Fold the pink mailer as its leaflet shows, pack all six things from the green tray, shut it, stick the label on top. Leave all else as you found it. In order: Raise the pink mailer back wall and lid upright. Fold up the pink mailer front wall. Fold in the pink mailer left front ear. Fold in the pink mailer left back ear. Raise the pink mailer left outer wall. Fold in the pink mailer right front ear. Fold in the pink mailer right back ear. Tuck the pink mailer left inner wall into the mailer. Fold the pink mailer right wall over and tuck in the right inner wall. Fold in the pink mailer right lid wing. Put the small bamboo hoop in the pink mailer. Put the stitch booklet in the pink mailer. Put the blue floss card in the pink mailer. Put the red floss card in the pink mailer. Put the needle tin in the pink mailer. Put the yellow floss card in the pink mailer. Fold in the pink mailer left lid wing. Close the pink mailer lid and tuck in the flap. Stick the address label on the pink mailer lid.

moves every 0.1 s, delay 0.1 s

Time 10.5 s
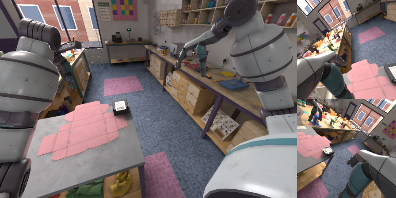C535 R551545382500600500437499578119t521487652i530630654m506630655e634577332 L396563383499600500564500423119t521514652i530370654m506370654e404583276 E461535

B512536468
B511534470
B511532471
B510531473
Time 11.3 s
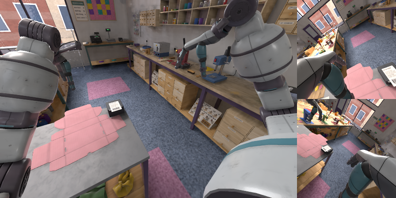C535 R551545382500600500437500578119t521487652i530630654m506630655e634577332 L396563383500600500564500423119t521514652i530370654m506370654e404583276 E461535

B506520482
B506518484
B505515487
B504513489
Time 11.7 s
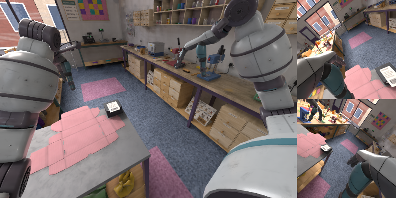C535 R551545382500600500437500578119t521487652i530630654m506630655e634577331 L396563383499600500564500423119t521514652i530370654m506370654e404583276 E461535

B503510491
B502508493
B501505496
hold
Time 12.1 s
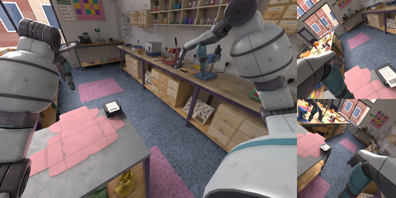C535 R551545382500600500437500578119t521487652i530630654m506630655e634577330 L396563383500600500564500423119t521514652i530370654m506370654e403583276 E461535

hold
hold
E501500
E516503
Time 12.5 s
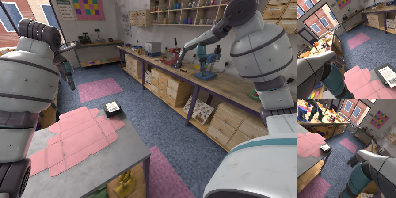C535 R551545382500600500437500578119t521487652i530630654m506630655e634577330 L396563383500600500564500423119t521514652i530370654m506370654e403583276 E461535

E544508
E579514
E607519
E619522
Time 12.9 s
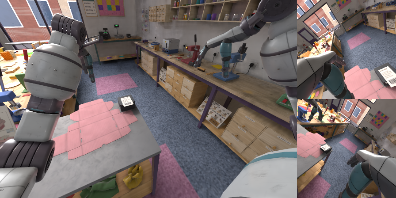C537 R579545370500600500453500588119t521487652i530630654m506630655e651576303 L427563401500600500548500412119t521514652i530370654m506370654e414583295 E472537

E612521
E586516
hold
hold
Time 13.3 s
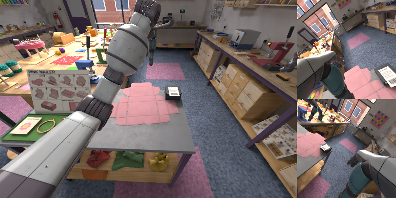C541 R632543323500600500495500600119t521487652i530630654m506630655e668575232 L508561417500600500506500400119t521514652i530370654m506370654e450581326 E497542

hold
hold
hold
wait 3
Li498500500m500515500
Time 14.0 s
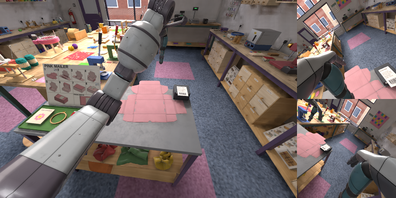C542 R637543317500600500500500600119t521487652i530630654m506630655e668574224 L517561416500600500501500400119t521514652i530370654m506370654e455581328 E500542

Li495500500m500548488
Li493500499m502568459
Li494500499m503554442
Lm503525455
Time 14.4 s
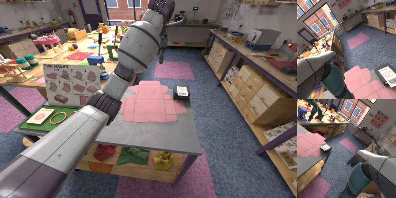C542 R637543317500600500500500600119t521487652i530630654m506630655e668574224 L517561416500600500501500400091t521514652i524371653m507433627e455581328 E500542

hold
Lm500501494
hold
hold
hold
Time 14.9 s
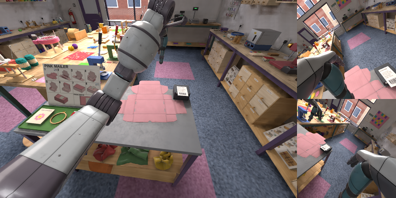C542 R637543317500600500500500600119t521487652i530630654m506630655e668574224 L517561416500600500501500400085t521514652i522371653m509446593e455581328 E500542

Re499504504
Re497507508
Re496509511
Re496508511
R499502502t500501500i500499500m500499500e497508510 L498503500t500499500i500508502
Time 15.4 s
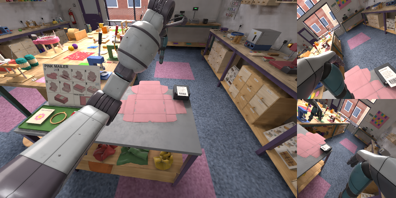C542 R637543317500600501500499600119t521487652i530630654m506630655e667577227 L517561416500600501501501400085t521514652i522371653m509446593e455581329 E500542

R487508513501496500500t500504501i500496501m500495500e500501503 L487515504499500500500t500495501i500512502e477502501
R474516526502492500500t500504501i500495501 L472531509498500500500t500492501i500513501e453502500
R465521534503489500500t500506501i500493501m500495500 L461540513497500500500t500491501i500511500e440499498
R462522536504489500500t500507501m500495500 L459542513496500499500t500490500i500510500e439496497
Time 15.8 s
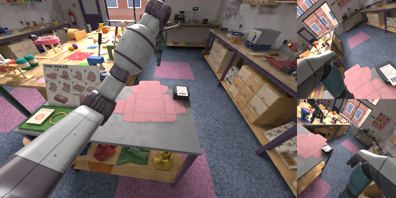C542 R631546322500600502495498600116t521489653i530626655m506626654e666577229 L512567418499600499501499400074t522509653i522383655m509446593e446581329 E500542

R464524535504489501500t500506500i500496500m500495500 L460543512496500499500t500490500i500510499e446499494
R466524534504489501500t500504500i500497500m500495500 L462542512496500499500t500489500i500511493e460508491
R466523535504489501500t500504500i500497500m500495500 L463541511496501498500t499489500i501511488e472515488
R465523535504489501500t500504500i500497500m500495500 L463542511496501499500t500490497i502509484e477518487
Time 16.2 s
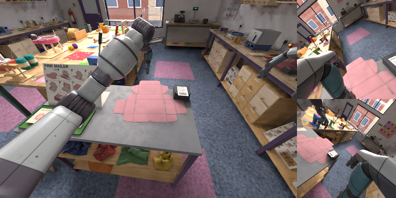C542 R617555337500600505479495598102t522497653i530619655m506620654e668574232 L496584422499600494501494400054t522496653i522398652m509446593e426581326 E500542

R465522536504489501500t500504500i500497500m500495500e496502522 L461543512497500499500t501490491i503508488e479516487
R464523536505488501500t500504500i500497500m500495500 L462543512497500499500t502489483i502508493e480515488
R464523537505488502500t500504500i500497500m500495500 L462542513497500500500t502491483i501509498
R465524536504489502500t500504500i500497500m500495500 L464540512497500500500t501492489i500505500
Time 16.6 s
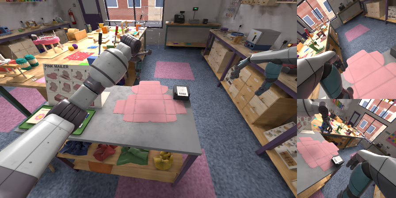C542 R603565351499600510464490593092t522502653i530615655m506614654e666573241 L481601427500599489500489401032t523481644i525410635m509446593e417588322 E500542

R465523536504489501500t500504500i500497500m500495500 L477526507t500492496i500504500
R465523535504489501500t500504500i500497500m500495500 L490510502t500492500i500501500
R465523535504489501500t500504500i500497500m500495500 Lt500500501i501504498m500500499
R466523535504489501500t500504500i500497500m500495500 Lt500501500i500501500m500499500
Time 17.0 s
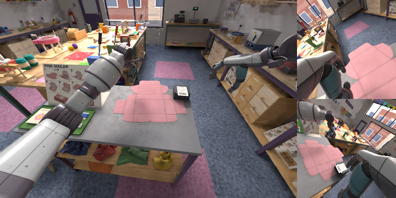C542 R588574366495599513450486585082t522507653i530611655m506608654e657584256 L470613430500599486499486401019t524470634i525416635m509446593e413591319 E500542

R465523535504489500500t500504500i500497500m500495500 L501500500t500499499m500500501
R465523536504489500500t500504500i500497500m500495500 Lt501495499m500500501
R465523536504489501500t500504500i500497500m500495500 Lt501496499i501504499m500500499
R465523535504489501500t500504500i500497500m500495500 Lt501490497i502510496m500500496
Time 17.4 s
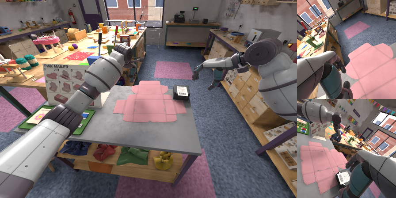C542 R574584381493598517437482576072t522512653i530607655m506601654e646593271 L470613430500599486500486401017t524469633i526417635m509446593e413591319 E500542

R465523535505489500500t500504500i500497500m500495500 Lt500499500i500499500m500501500
R466522535505489500500t500504500i500496500m500495500 Lm500500501
R466523536504489501500t500504500i500496500m500495500 Lm500500502
R466523536504490501500t500504500i500496500m500495500
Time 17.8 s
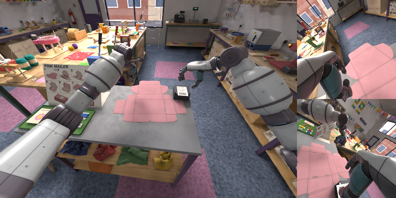C542 R559593396489597520426479563062t522516653i530604655m506595654e633599283 L470613430500599486500486401012t525465633i526419634m509446592e413591319 E500542

R465523536504490500500t500504500i500496500m500495500
R466522535504489500500t500504500i500495500m500495500
R466522535504489500500t500504500i500495500m500495500
R466523536504490501500t500504500i500494500m500495500
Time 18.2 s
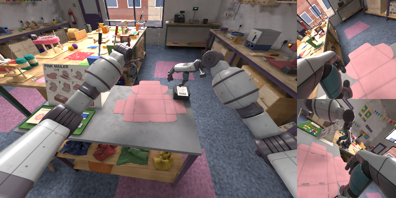C542 R545603411485596522417476550052t522521653i529598655m506588654e619602295 L470613430500599486500486401014t524466633i526417635m509446593e413591319 E500542

R466523536504490501500t500504500i500494500m500495500
R466523536504489500500t500504500i500494500m500495500
R467525534504490500500t500505500i500494500m500495500
R468528532504491500500t500505500i500493500m500495500
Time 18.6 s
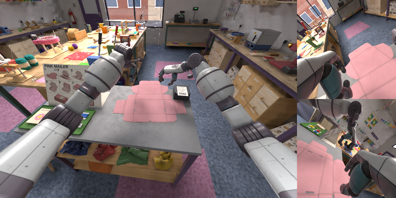C542 R530612426481595524410473535040t522526653i529591655m506582655e602601307 L470613430500599486500486401014t524466633i526417635m509446593e413591319 E500542

R472532527503494500500t500505500i500493500m500495500
R475533522t500505500i500493500m500495500
R479536518t500505500i500493500m500495500
R481537515t499505500i500493500m500495500
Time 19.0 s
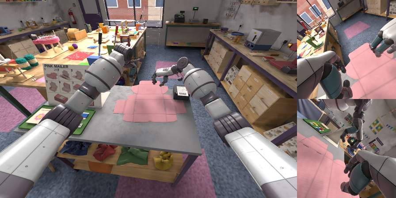C542 R518625437478594525407472525027t522532654i529582655m506576655e586599315 L470613430500599486500486401014t524466633i526417635m509446593e413591319 E500542

R487534511t499505500i500493500m500495500
R492528506t500506500i500493500m500495500
R498517503t500506500i500493500m500495500
Rt500506500i500493500m500495500
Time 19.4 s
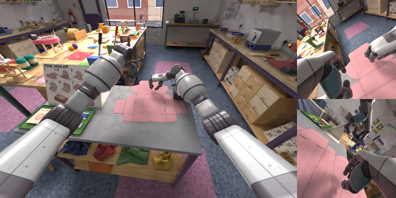C542 R512638442479594525407472525013t521538654i529573655m506569655e576600317 L470613430500599486500486401014t524466633i526417635m509446593e413591319 E500542

Rt500506500i500493500
Rt500506500i500495499
R500501500t500506500
R500504500t500506500
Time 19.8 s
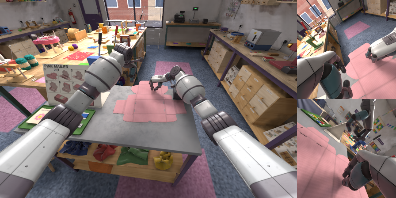C542 R512640442479594526407472525000t522545654i529565655m506565655e576600317 L470612430500599486500486401014t524466633i526417635m509446593e413591319 E500542

R500507500t500507497i500496498m500498498
R500508500t501514494i500490496m500495497
R500507500t503524490i499483493m500492496
Rt504531486i499478490m501491496
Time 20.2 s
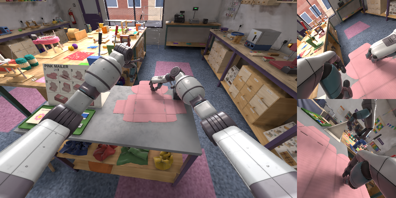C542 R512642442479594526407472526000t521550653i530564654m506563653e575601317 L470613430500599486500486401014t524466633i526417635m509446593e413591319 E500542

Rm501492496
hold
hold
hold
R500502500
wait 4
R499502498
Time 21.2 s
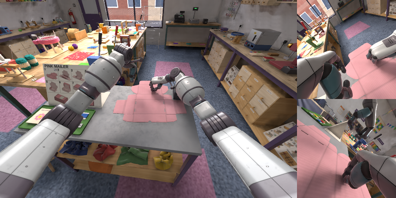C542 R512643442479594526407472526000t520553652i529564654m507560653e575601317 L470613430500599486500486401014t524466633i526417635m509446593e413591319 E500542

R499502494
R498502487
R498502480
R498502475
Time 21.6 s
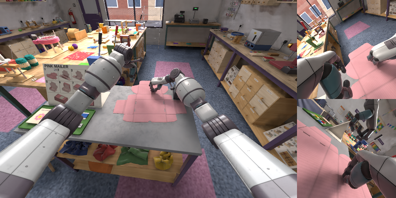C542 R511643439479594526407472526000t520553652i529564654m507561653e577603315 L470613430500599486500486401014t524466633i526417635m509446593e413591319 E500542

R497502470
R497502467
R496501466
R496502467
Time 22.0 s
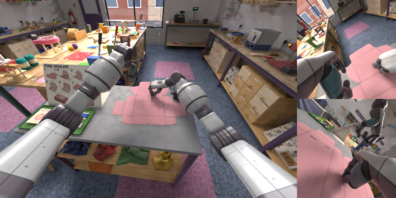C542 R510643427479594526407473526000t520553652i529564654m507560653e585612307 L470613430500599486499486401014t524466633i526417635m509446593e413591319 E500542

R496502468
R497502470
R497502473
R498502477
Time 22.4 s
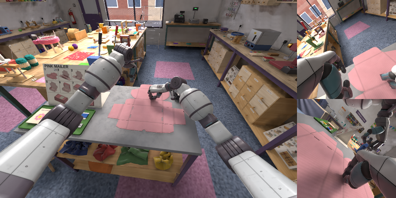C542 R509643414479594527407472526000t520553652i529564654m507560653e592619298 L470613430500599486499486401014t524466633i526417635m509446593e413591319 E500542

R498502483
R499502489
R499502495
hold
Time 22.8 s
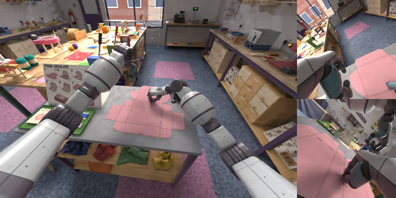C542 R508644408479594526407472526000t520553652i530564654m507561653e595622293 L470613430500599486500486401014t524466633i526417635m509446593e413591319 E500542

hold
R497491503 L513505516
R493482508499500500500 L526510532
R486480520 L534513541
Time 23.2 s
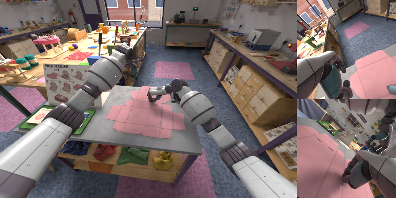C542 R507641409479594526407472526000t520553652i530564654m507560653e595621294 L474614434500599486499486401014t524466633i526417635m509446593e415591320 E500542

R481489527499499500500 L533513542
R484495520 L532513541
R493497508 L529511538
L519507523502499500500
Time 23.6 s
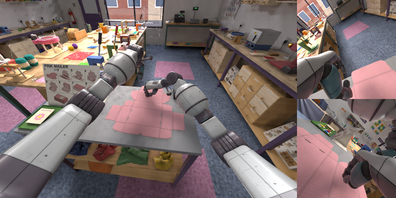C542 R501637416479595524407473525000t520553652i530564654m507560653e587616302 L487619450500599484499484401014t524466633i526417635m509446593e437580328 E500542

R501498499 L509501508
L500500501
hold
hold
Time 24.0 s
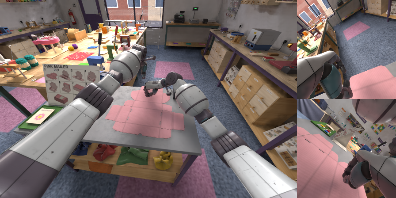C542 R501637417479594525407472525000t520553652i530564654m507560653e587616303 L490620455500599486500486401014t524466633i526417635m509446593e446574331 E500542

hold
R502501500 L502501500
hold
L500501500
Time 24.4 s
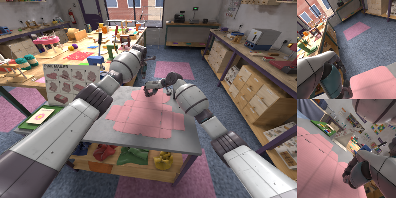C542 R501637417479594525407472525000t520553652i530564654m507560653e587616302 L490620455501599486500486401014t524466633i526417635m509446593e446575331 E500542

hold
hold
hold
B500502498
B501508492
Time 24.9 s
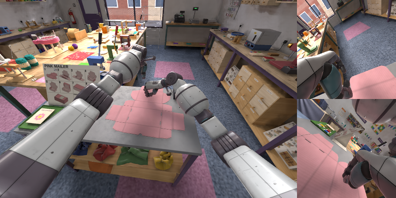C542 R501637417479594525407473525000t520553652i530564654m507560653e587616302 L490620455501599486500486401014t524466633i526417635m509446593e446575331 E500542

B501515484
B502523476
B502529471
B503533467
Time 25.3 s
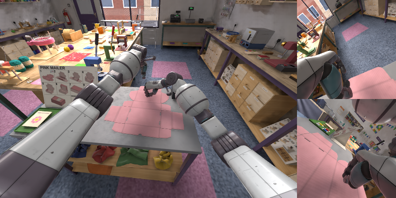C542 R501637417479594525407472525000t520553652i530564654m507560653e587616302 L490620455500599486500486401014t524466633i526417635m509446593e446575331 E500542

B503533466
B503531468
R501501501 B502526472
B502520479
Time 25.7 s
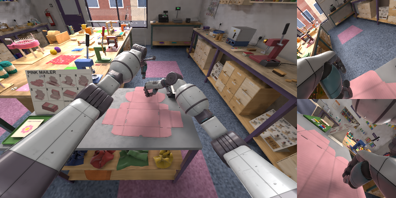C542 R501637417479594525407473525000t520553652i530564654m507560653e587616302 L490620455501599486500486401014t524466633i526417635m509446593e447575331 E500542

B501512487
hold
hold
L502500500
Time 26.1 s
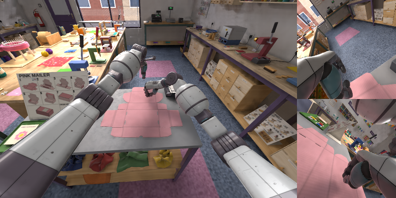C542 R501637417479595525407473525000t520553652i530564654m507560653e588616302 L490620455501599486500486401014t524466633i526417635m509446593e447575331 E500542

hold
hold
hold
hold
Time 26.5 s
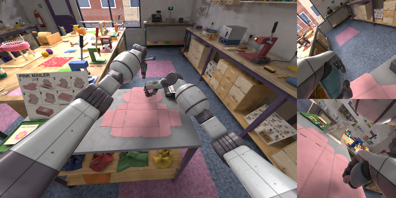C542 R501637417479594525407472525000t520553652i530564654m507560653e587616302 L490620455500599486500486401014t524466633i526417635m509446593e446575331 E500542

hold
R498505499 L504518502
R496510499 L507536504
R494515499 L509547504
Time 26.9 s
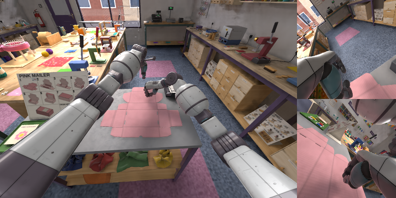C542 R501637417479594525407472525000t520553652i530564654m507560653e587616303 L491622455501599486500486401014t524466633i526417635m509446593e447575331 E500542

R495512500 L507543504500499501500
R496507499501500500500 L504535502
L502526500
R500500499 L500514500501500500500
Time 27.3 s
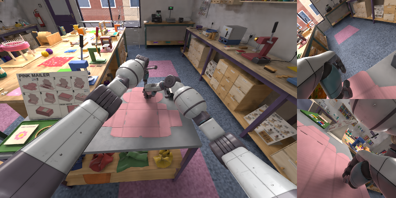C542 R499642416479594525407473525000t520553652i530564654m507560653e585618301 L493640456500599485501485401014t524466633i526417635m509446593e456576330 E500542

hold
hold
hold
hold
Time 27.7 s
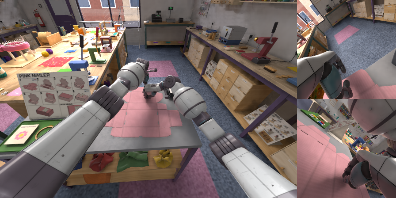C542 R499642416479594526407472525000t520553652i530564654m507560653e585618301 L493643457500599486501486401014t524466633i526417635m509446593e457577330 E500542

hold
R499499500 L500499500
hold
hold
hold
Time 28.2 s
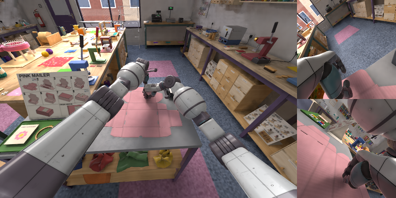C542 R499642416479594526407472525000t520553652i530564654m507560653e585618301 L493643457500599486501486401014t524466633i526417635m509446593e457577330 E500542

hold
R500503500
R500506500
R500508499
R500507500
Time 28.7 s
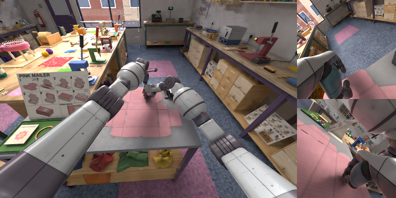C542 R499643416479594526407472525000t520553652i530564655m507560653e585618301 L493643457500599486501486401014t524466633i526417635m509446593e457577330 E500542

R500510500
R500513500
R500515500 L499501501
R499517501
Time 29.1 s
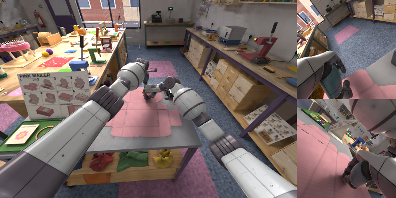C542 R499644417478594526407472525000t520554651i530564655m507561653e585619301 L493643457500599486501486401014t524466633i526417635m509446593e457577331 E500542

R499518501
hold
hold
L501511503500501500500
R499519501 L502519503500502500500
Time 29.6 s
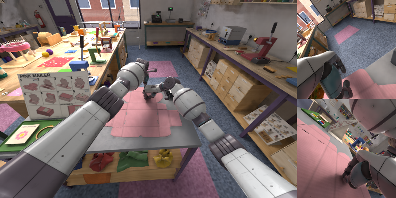C542 R499644417479594527407472525000t520555651i530564655m507561653e585619302 L493643457500599486501486401014t524466633i526417635m509446593e457577331 E500542

R499521501 L502521502e506497501
R499523501 L501513503
R498524501 L499507504
R498525501 L499506503
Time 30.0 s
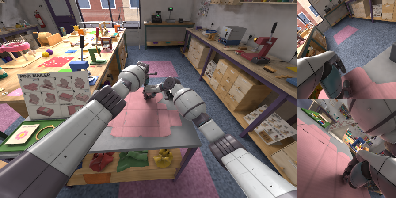C542 R499644417478594527407472524000t520556651i530565655m507562653e585619302 L494649457499599486499486401014t524466633i526417635m509446593e459576331 E500542

R498526502
R498527502
hold
hold
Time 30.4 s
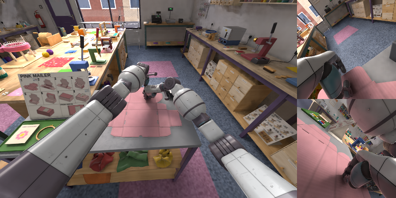C542 R499644418478594527407471524000t520556651i530565655m507562653e585619302 L494649457500599486499486401014t524466633i526417635m509446593e460576331 E500542

hold
L500504504
L500505504
hold
L499505505
hold
R498528502
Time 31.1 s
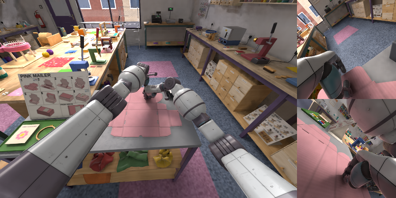C542 R499644418478594527407471525000t520556651i530565655m507562653e585619302 L494650457500599486499486401014t524466633i526417635m509446593e460576331 E500542

hold
L499504502t500500501
L499504500
L499504498e480512498
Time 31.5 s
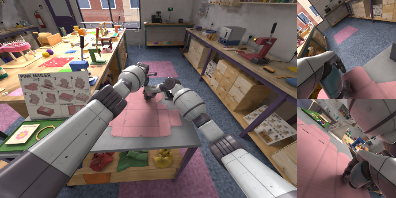C542 R499644418478594527407471524000t520556651i530565655m507562653e585620302 L494650457500599486499486401014t524466633i526417635m509446593e459577331 E500542

L499504496e479512497
L499504497
L499505498i500503500
hold
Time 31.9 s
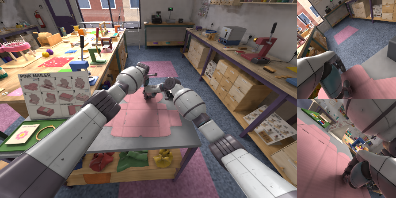C542 R499644417478594527407471524000t520556651i530565655m507562653e585619302 L494649455500599487499487401016t524466634i525413636m509446593e452581330 E500542

L499506501i501507499
Li501508499
Li501509498
L499507501i501510498
L499507498i502511497
